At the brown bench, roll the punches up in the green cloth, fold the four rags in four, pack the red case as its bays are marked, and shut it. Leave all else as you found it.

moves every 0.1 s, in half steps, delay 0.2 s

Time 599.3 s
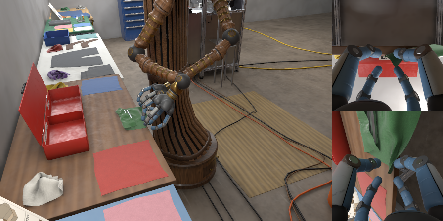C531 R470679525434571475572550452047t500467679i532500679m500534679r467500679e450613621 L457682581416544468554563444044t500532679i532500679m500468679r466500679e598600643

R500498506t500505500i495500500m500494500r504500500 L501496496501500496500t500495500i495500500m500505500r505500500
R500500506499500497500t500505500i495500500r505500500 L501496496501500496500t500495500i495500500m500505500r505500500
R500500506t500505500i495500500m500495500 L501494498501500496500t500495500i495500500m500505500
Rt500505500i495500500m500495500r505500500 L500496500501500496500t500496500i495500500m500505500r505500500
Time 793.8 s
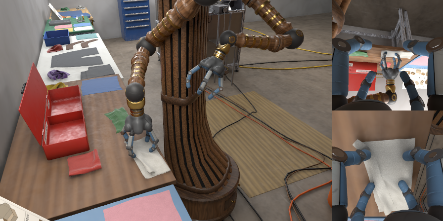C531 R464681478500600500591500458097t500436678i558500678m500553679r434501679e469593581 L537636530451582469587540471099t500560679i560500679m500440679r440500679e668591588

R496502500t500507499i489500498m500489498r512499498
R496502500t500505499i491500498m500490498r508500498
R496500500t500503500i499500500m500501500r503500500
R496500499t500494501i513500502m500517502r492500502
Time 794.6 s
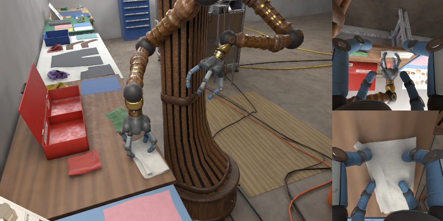C531 R462681478500600500591500458096t500440678i557500678m500556678r440500679e469592580 L537636530451582469587540471099t500560679i560500679m500440679r440500679e668591589

Rt500485501i515500500m499516500r487500500
R497496501t500486501i515500500m500515500r491500500e506506500
R499488504t500488500i513500500r496500500e514512503
R499480504i503500500m500501500r501500500e518514504
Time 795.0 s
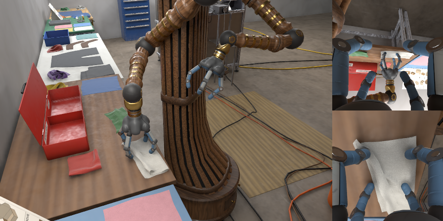C531 R461681477500600500591500458115t500434679i566500678m500568678r432500679e468592579 L538636530451582469587540471099t500560679i560500679m500440679r440500679e668591589

R499476502t500502500i496500500m500495500e518514503
R499476502t500506500m500493500e513510500
R502478501t500506500i496500500
R501484503
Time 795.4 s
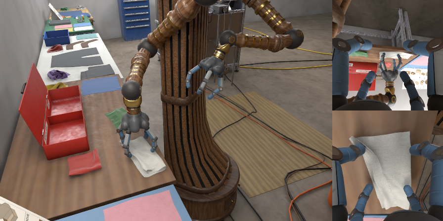C531 R461678477500600500591500458133t500423679i575500679m500576679r429500679e472595580 L537636530451582469587540471099t500560679i560500679m500440679r440500679e668591589

hold
R499498502i499500500
hold
hold
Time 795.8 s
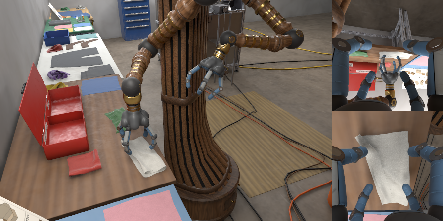C531 R461675477500600500591500458123t500429679i572500679m500571679r429500679e472595581 L537636530451582469587540471099t500560679i560500679m500440679r440500679e668591589

R492488504t500505500i495500500m500495500r505500500
R478472507i494500500m500494500
R469462510t500510500i490500500m500490500r510500500
R466460511t500503500i496500500m500496500r504500500
R470468512500504500500t500507499i490500499m500490499r511500499
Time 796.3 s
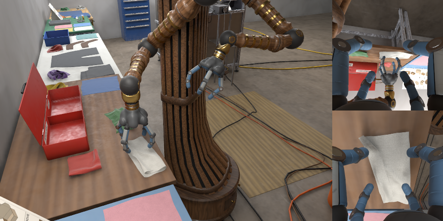C531 R459672478500600500591500458116t500432679i568500679m500568679r432500679e471594581 L537636530451582469587540471099t500560679i560500679m500440679r440500679e668591589

R476484512500510500500t500504500i496500500m500496500r504500500e487482506
R481496512500512500500t500505500i495500500m500495500r505500500e486480508
R482498513500512500500t500504500i496500500m500496500r504500500e486478508
R482498513500514500500t500505500i496500500m500496500r505500500e488480508
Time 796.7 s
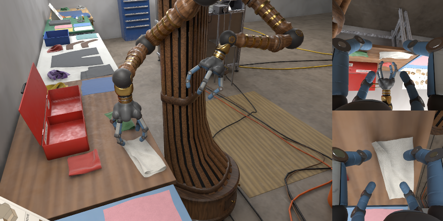C531 R452666480500600500589500455099t500440678i559500678m500559678r442500679e468590583 L537636530451582469587540471099t500560679i560500679m500440679r440500679e668591589

R482496513500514500500t500505500i496500500m500496500r505500500e486480508
R484496513500512500500t500505500i496500500m500496500r505500500e488480508
R484498513500512500500t500505500i495500500m500496500r505500500e488480508
R482498513500514500500t500505500m500496500r505500500e488478508
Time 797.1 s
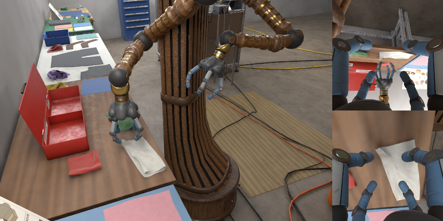C531 R449666482500600500585500447091t500445679i555500678m500555679r445500679e465585585 L537636530451582469587540471099t500560679i560500679m500440679r440500679e668591589

R482498513500514500500t500504500i496500500m500495500r505500500e489480507
R482496513500512500500t500504500i496500500r505500500e489480507
R482496513500512500500t500504500i496500500m500496500r505500500e487478506
R482496513500512500500t500504500i491500500m500496500r505500500e489478507
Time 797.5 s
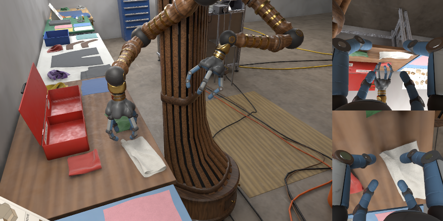C531 R444665485500600500578500438078t500452679i550500678m500550678r452500679e463581586 L537636530451582469587540471099t500560679i560500679m500440679r440500679e668590589

R482498513500512500500t500504500i496500500m500496500r505500500e489478507
R488498510500510500500t500504500i496500500m500496500e492484505
Ri497500500m500496500e497494503
Rm500496500
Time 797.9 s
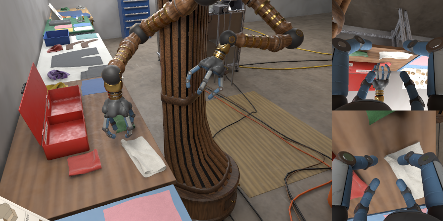C531 R440665487500600500572500431068t500457679i543500678m500545678r458500679e461576587 L537636530452582469587540471099t500560679i560500679m500440679r440500679e668590589

Rt500503499i496500499m500496499r505500499
Rt500507498i491500497m500491497r511500497
Rt500501500i499500500m500499500r501500500
R501500503499504502500t500498501r497500501
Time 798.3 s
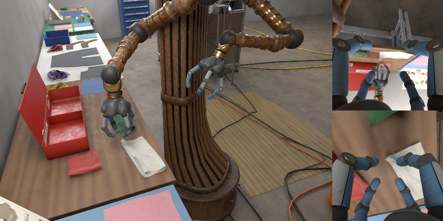C531 R440665488500600500571500429061t500460679i540500678m500541678r460500679e460575588 L537636530452582469587540471099t500560679i560500679m500440679r440500679e668591589

R501500503500518500500i504500502m500503502e506506502
R500502504500530500500e497496501
R499502504500536500500e493488502
R499502504500536500500e497496501
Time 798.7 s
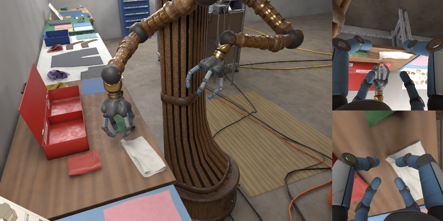C531 R440665488500600500566500425058t500461678i538500678m500539678r462500678e461576588 L537636530452582469587540471099t500560679i560500679m500440679r440500679e668590589

R499502504500536500500t500503499i495500498m500495498r505500498e496494500
R500502504500536500500t500499500i500500501m500499500r499500500e493490502
R500500504500536500500t500502499i496500499m500496499r504500499e497496501
R501502503498536499500t500500501i501500501m500501501r499500501e499498502
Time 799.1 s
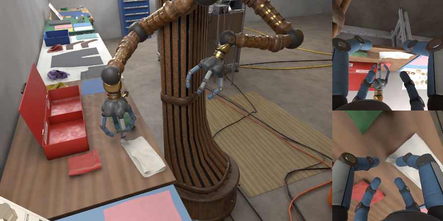C531 R439666488500600500544500410057t500461678i538500678m500538678r462500678e460574588 L537636530452582469587540471099t500560679i560500679m500440679r440500679e668591589

R500502504498536499500t500502499i496500498m500497499r503500499
R500502504500536500500t500506498i491500497m500491497r508500497e498496499
R500502504500536500500t500500501i501500501m500501501r499500501e491486496
R499502504500534500500t500499502i503500502m500503502r497500502e494492498
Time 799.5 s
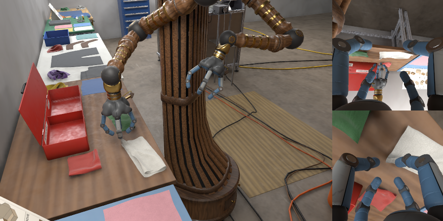C531 R439666489500600500517500401054t500463678i536500678m500536678r464500678e460574589 L537636530452582469587540471099t500560679i560500679m500440679r440500679e668591589

R499502504500534500500t500499501i500500501m500500501r500500501e498500499
R501500503500536500500i500500501m500499500r500500501e502502501
R500500504500536500500i501500500m500501500r499500500e500500500
R500502504500536500500e502502501
